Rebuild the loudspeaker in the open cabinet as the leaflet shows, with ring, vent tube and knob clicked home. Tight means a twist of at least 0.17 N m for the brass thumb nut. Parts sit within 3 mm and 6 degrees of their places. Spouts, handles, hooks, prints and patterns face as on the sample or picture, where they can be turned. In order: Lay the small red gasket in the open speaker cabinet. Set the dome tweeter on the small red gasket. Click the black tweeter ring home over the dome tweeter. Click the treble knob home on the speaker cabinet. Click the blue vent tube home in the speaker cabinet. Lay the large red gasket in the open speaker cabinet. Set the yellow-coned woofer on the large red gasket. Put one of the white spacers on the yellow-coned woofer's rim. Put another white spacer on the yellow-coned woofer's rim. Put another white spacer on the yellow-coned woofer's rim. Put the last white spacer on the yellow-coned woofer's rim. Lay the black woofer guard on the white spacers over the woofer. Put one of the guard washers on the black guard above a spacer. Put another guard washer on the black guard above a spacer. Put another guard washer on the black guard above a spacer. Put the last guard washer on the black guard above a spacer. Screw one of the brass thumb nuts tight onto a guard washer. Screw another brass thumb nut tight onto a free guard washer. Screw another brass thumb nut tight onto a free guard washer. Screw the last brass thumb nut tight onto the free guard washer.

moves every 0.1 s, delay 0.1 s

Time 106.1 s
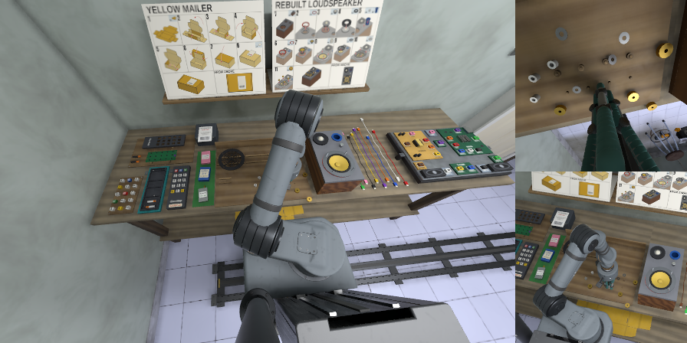C559 R534695347500600500581500558012e524568325

R505473502
R509463505e496479482
R516457509
R523456511
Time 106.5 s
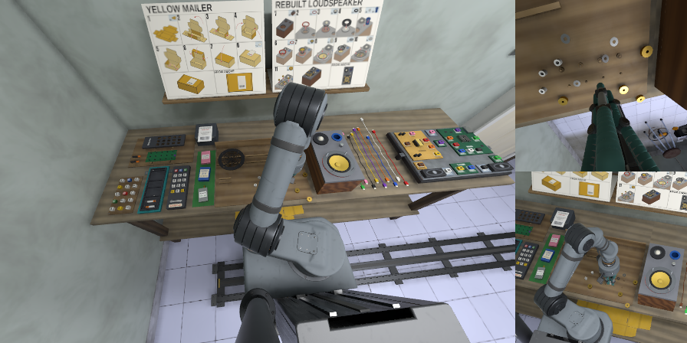C559 R538680349500600500581500558012e523559318

R529457515
R533460517
R536462518
R537465519
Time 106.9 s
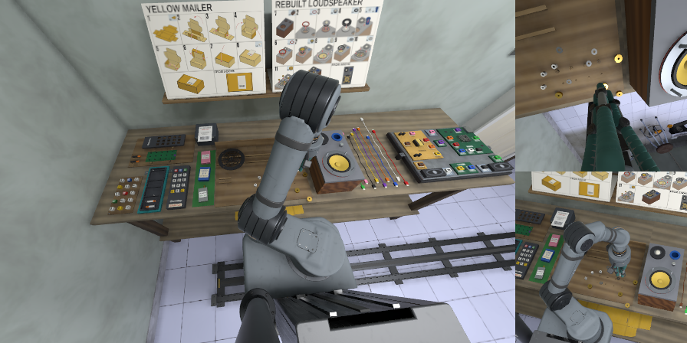C559 R551662356500600500581500558012e526553316

R539469520
R541471521
R543475522
R544481523
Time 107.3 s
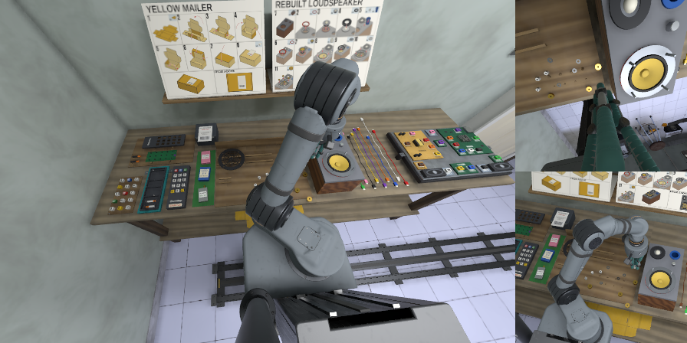C559 R568649365500600499581500558012e535553322

R541491521
R534501517
R522509511
R512514506
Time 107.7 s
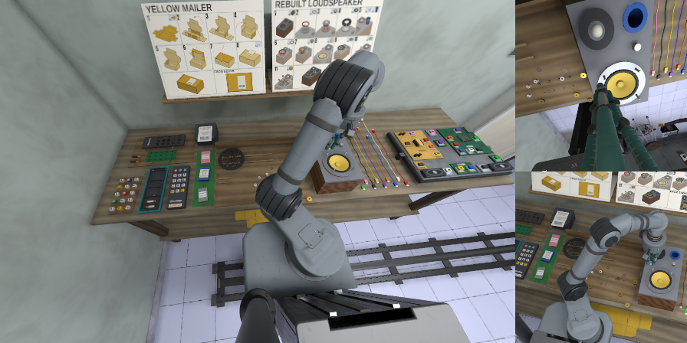C559 R582648372500600499581501558012e546557330

R505514503
R502511501
R501508500e500506501
R500506500
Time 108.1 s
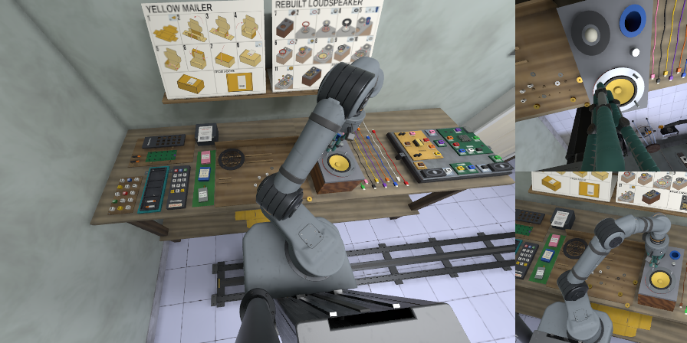C559 R583654372500600500581500558012e547560331

R499503500
hold
hold
hold
hold
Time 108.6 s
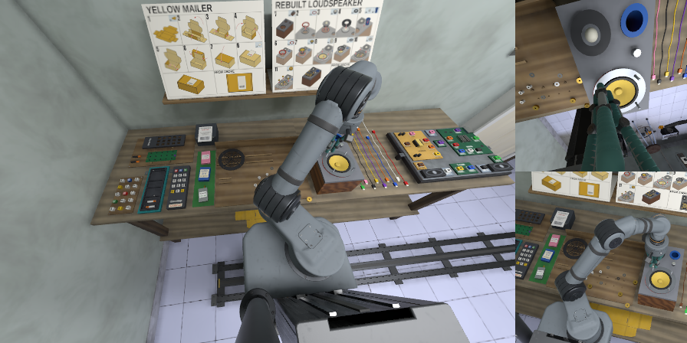C559 R583655373500600500581500558012e547560331

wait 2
R500501499
R501503499
R500505499
R500506499
R500505500
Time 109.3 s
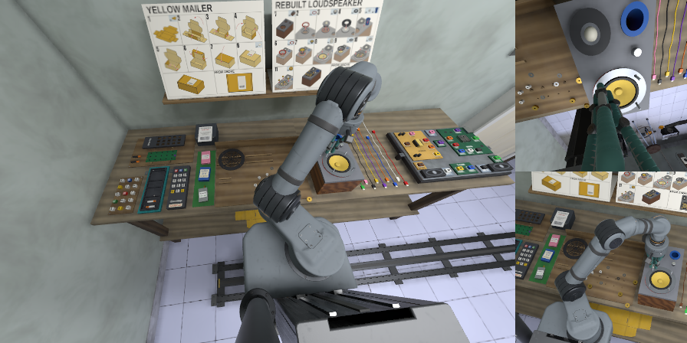C559 R583656372500600500581500558012e547561332

R500505500
R500505500
R500505500
R500505500
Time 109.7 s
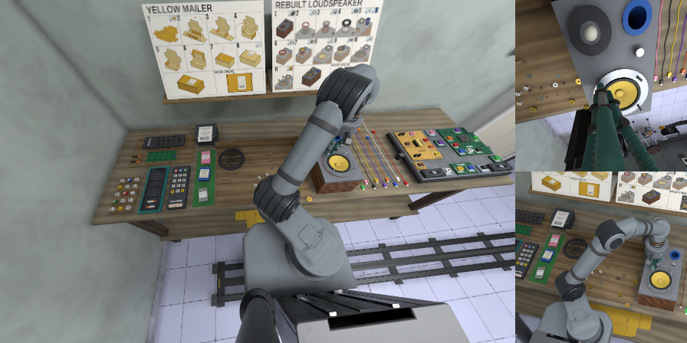C559 R584658372500600500581500558012e548562332

R500506500
R500506500
R500505500
R500505500
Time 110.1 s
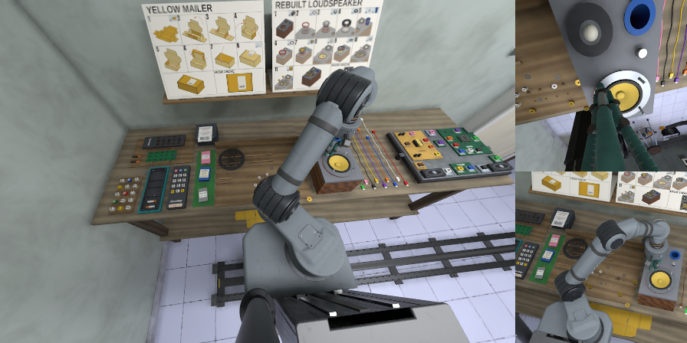C559 R584661372500600500581500558012e548563333

R500505500
R500505500
R500505500
R500504500
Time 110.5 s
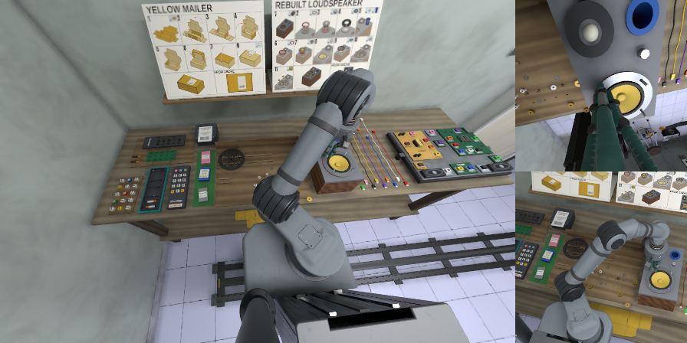C559 R584663372500600500581500558012e549563333

hold
hold
R500500500
hold
hold
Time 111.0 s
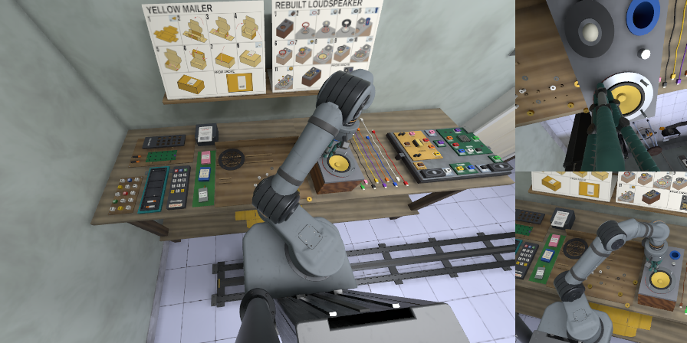C559 R584663372500600500581500558012e549563333

R500500500
R500500500500500500511
hold
hold
hold
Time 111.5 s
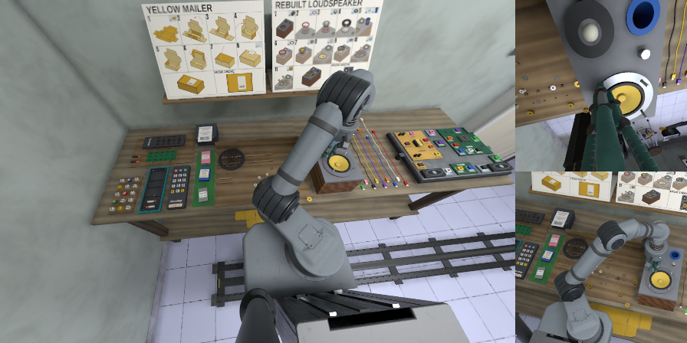C559 R584663372500600500581500558021e549563333

hold
hold
R500495500
R498489499
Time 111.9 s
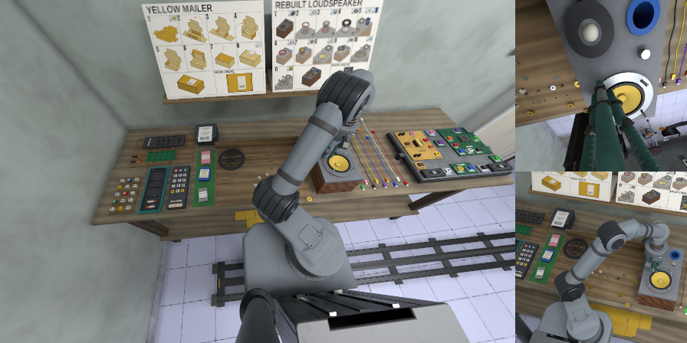C559 R583663372500600500581500558023e548563333

R492479499
R483471497500500500503
R469474495
R457482494
